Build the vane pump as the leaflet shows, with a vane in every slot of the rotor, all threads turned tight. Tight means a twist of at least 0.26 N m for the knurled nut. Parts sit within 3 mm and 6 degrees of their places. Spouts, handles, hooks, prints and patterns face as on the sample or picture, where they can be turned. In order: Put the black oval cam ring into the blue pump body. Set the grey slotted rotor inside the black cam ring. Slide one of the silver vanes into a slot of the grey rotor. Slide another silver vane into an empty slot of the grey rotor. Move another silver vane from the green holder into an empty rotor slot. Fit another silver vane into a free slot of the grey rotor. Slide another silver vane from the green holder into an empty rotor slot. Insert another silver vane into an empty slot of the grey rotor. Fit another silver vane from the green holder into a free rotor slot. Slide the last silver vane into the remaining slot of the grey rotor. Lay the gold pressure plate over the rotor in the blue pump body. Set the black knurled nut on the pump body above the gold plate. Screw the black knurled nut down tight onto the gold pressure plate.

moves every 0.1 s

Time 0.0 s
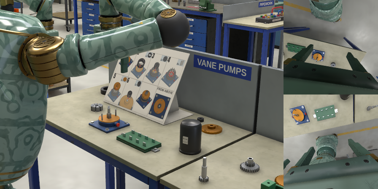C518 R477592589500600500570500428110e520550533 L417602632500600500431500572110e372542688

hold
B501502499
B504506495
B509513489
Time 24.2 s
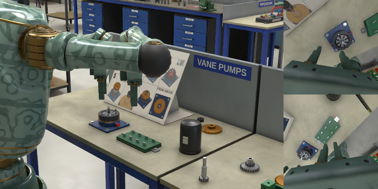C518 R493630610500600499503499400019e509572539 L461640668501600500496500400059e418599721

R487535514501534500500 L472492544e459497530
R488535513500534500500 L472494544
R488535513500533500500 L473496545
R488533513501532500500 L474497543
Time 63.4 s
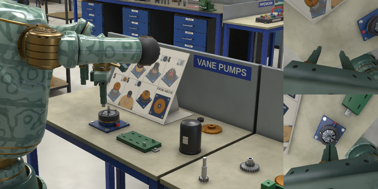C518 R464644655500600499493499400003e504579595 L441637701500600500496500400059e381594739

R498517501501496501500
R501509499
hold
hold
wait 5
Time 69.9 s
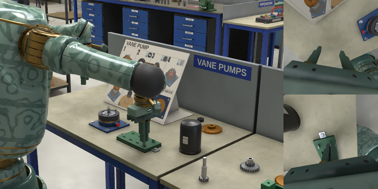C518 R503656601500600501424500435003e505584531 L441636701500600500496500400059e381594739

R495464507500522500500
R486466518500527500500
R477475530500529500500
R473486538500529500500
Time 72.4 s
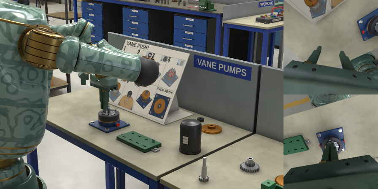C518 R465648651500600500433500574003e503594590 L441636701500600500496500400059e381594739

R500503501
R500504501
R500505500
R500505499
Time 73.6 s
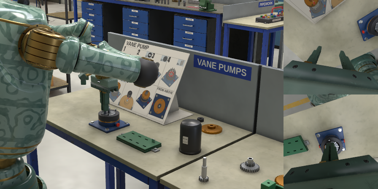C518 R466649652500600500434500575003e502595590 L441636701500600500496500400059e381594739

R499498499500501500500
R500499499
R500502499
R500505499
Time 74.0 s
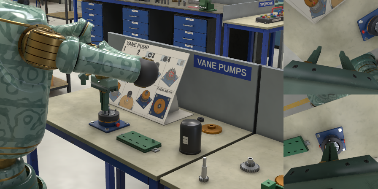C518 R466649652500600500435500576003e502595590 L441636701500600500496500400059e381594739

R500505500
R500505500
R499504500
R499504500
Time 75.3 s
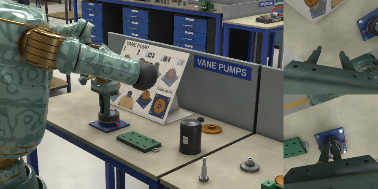C518 R466653652500600500435500576013e502597589 L441637701500600500496500400059e381594739

R500487499500495500500
R502480492500488500500
R505481476500477500500
R512488462500469500506
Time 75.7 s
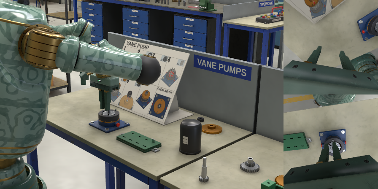C518 R467646647500600500421500562014e505591586 L441637701500600500496500400059e381594739

R521499455500466500500
R530507456500465500500
R537509460499465500500
R542509465499465500500
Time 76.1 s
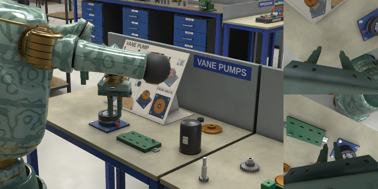C518 R479648629500600500401500515020e511584565 L441636701500600500496500400059e381594739

R544510468499464500500
R546510469500464500500
R546509470500465500500
R543510472500467499500
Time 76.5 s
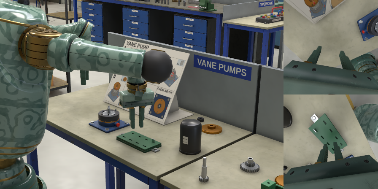C518 R499652616499600500407500463020e510579547 L441636701500600500496500400059e381594739

R537513476500469499500
R526515482499476499500
R513514491499486500500
R504511498500494500500
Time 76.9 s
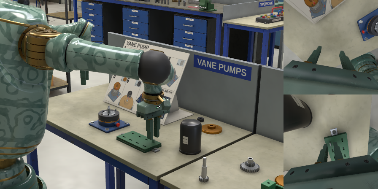C518 R510659608500600500426500433020e509578541 L441636701500600500496500400059e381594739

R500506500
R499502499
hold
hold
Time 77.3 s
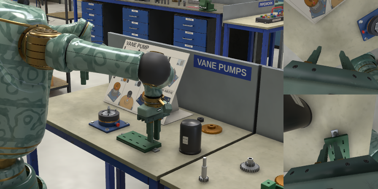C518 R511660608500600500427500432020e509579541 L441636701500600500496500400059e381594739

hold
R500500500500500500481
hold
hold
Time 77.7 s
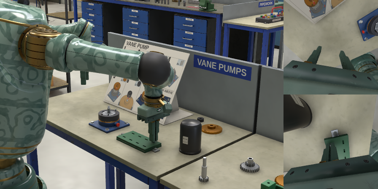C518 R511660608500600500427500432003e509579541 L441636701500600500496500400059e381594739

hold
R499495500500501500500
R499487500500503500500
R498476502500506500500
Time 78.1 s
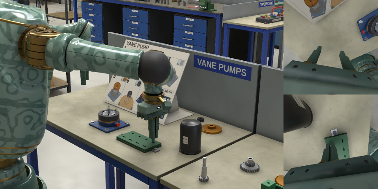C518 R510657608500600500425500434003e509578540 L441637701500600500496500400059e381594739

R495465505500510500500
R488463512500514500500
R476472524500516500500
R467484534500516500500
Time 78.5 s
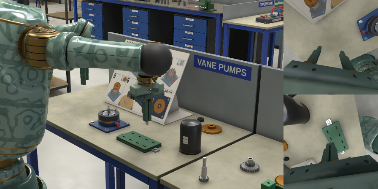C518 R503644616500600500413500452003e510573543 L441636701500600500496500400059e381594739

R463494538500516500500
R461499538500517500500
R461499538500517500500
R461499538501517500500
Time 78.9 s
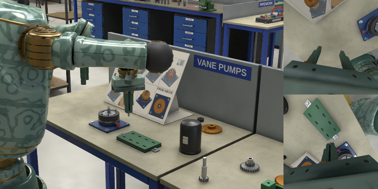C518 R487643632501600499403500475003e512576563 L441636701500600500496500400059e381594739

R462500538501517500500
R463501536501516501500
R466503534501515500500
R472507527501513500500
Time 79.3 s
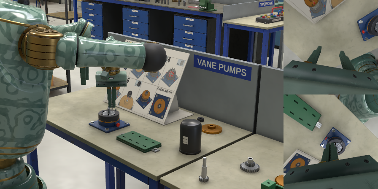C518 R471644647501600500400501498003e508581584 L441636701500600500496500400059e381594739

R485512514500508500500
R494512504500504500500
R499506501
R500501500
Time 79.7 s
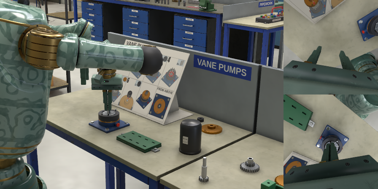C518 R469648650501600500400501504003e506585589 L441636701500600500496500400059e381594739

hold
hold
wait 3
R499501499
R499502499501502501500
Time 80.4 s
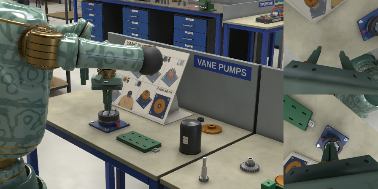C518 R469648650500600500400500504003e506585589 L441637701500600500496500400059e381594739

R500504500501503501500
R500504500
R499504500
R499504500
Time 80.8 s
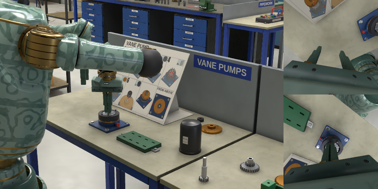C518 R469650650500600500400500507003e505587588 L441636701500600500496500400059e381594739

R500505500
R500505500
R500504499
R500504499
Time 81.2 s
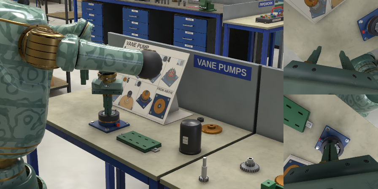C518 R469652650500600501400500507003e505588588 L441636701500600500496500400059e381594739

R499503500
R499501500
hold
hold
R500500499500500500511
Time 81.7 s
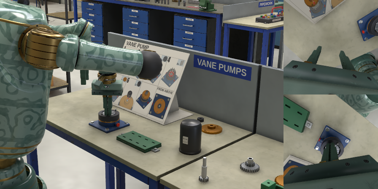C518 R469653650500600501400500507003e505588588 L441636701500600500496500400059e381594739

hold
hold
hold
R500497500
R500489500
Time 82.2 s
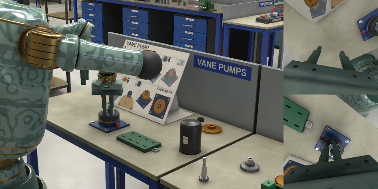C518 R469653650500600500400500507014e505588588 L441637701500600500496500400059e381594739

R503482495
R512480484
R519486474
R524495468
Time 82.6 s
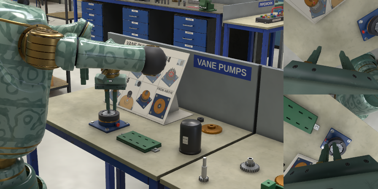C518 R473645644500600501400500507014e508583580 L441636701500600500496500400059e381594739

R522502469
R516503477
R509502486
R504501494
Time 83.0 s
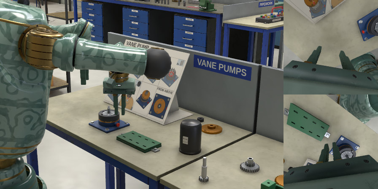C518 R481646633500600501400500507014e511582568 L441636701500600500496500400059e381594739

hold
hold
hold
B502497505
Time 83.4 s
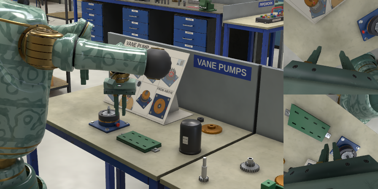C518 R481647633500600501400500507014e511582568 L441636701500600500496500400059e381594739

B507492514
B512486524
B516481531
B519477536
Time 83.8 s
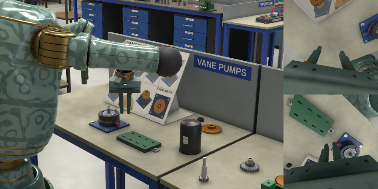C518 R486647638500600501400500499014e519582574 L441636703500600500503500400059e378594736

B520476539
B520478537
B517481533
B513485525
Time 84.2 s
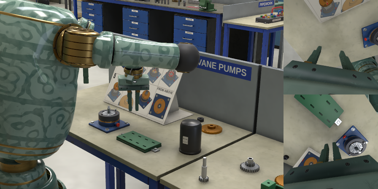C518 R493647646499600500401499488014e533582586 L441637705500600500514500401059e375594732

B508490516
hold
hold
hold
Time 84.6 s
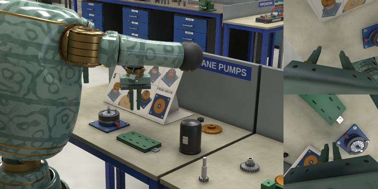C518 R494647648500600500401500487014e536582589 L441636706500600500516500401059e375594731

hold
hold
R508501499500495500536
R518502498500488500500
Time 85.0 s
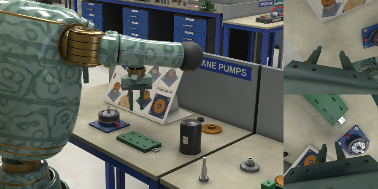C518 R497647647499600500402500481043e537582589 L441636706500600500516500401059e375594731

R531504497500481500500
R540505497500475500500
R546506497500470500500
R550506496500468499500
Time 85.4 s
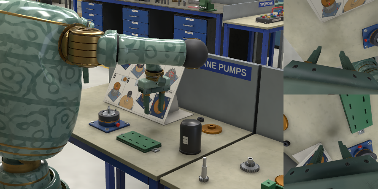C518 R514650646499600500416499445050e539578581 L441636706500600500516500401059e375594731

R551507496500468499500
R550506496500468499500
R550506496500468499500
R551506496500467500500
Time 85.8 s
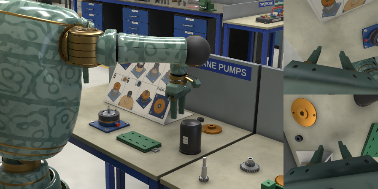C518 R536653645499600500451500413050e540575577 L441636706500600500516500401059e375594731

R550507496500467500500
R549506497500468499500
R547506497500470499500
R542505497500472499500
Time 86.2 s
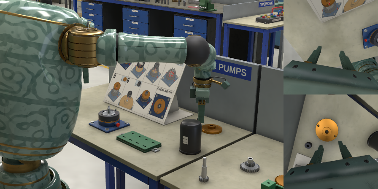C518 R558656644499600500495500400050e539575578 L441636706500600500516500401059e375594731

R531504497500478499500
R521503498500486499500
R510501499500493499500
hold
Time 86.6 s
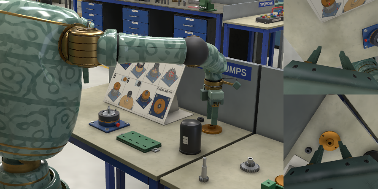C518 R565657643500600500514500401050e539576581 L441636706500600500516500401059e375594731

R500499500
hold
hold
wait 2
R500506501
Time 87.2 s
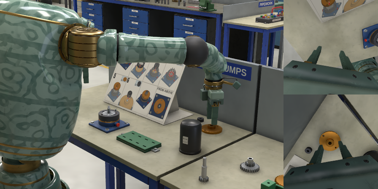C518 R566657643500600500513500401050e539576581 L441636706500600500516500401059e375594731

R500513502
R500515502
R500512500
hold
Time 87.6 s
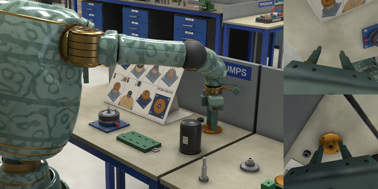C518 R566663644500600500513500401050e538580583 L441636706500600500516500401059e375594731

R499501499
hold
R500500500500500500460
R500500500500500500460
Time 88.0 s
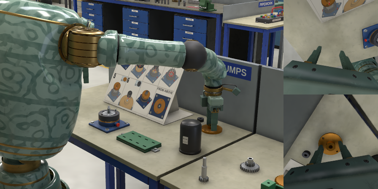C518 R566663644500600500513500401035e538580583 L441636706500600500516500401059e375594731

R500499500500500500460
R499499500500500500490
R500499500500500500490
R500499500500500500490
hold
R499499499
hold
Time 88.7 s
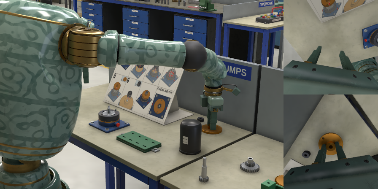C518 R566663644500600500513500401030e538580583 L441637706500600500516500401059e375594731

hold
hold
R497492500
R492484499
R478476499500499500500
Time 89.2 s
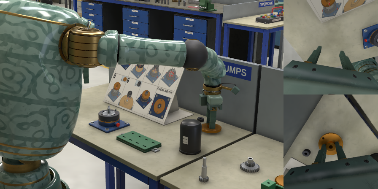C518 R564661644500600500513500401030e539578582 L441637706500600500516500401059e375594731

R464472497
R455472496500499500500
R452474496500499500500
R451475496
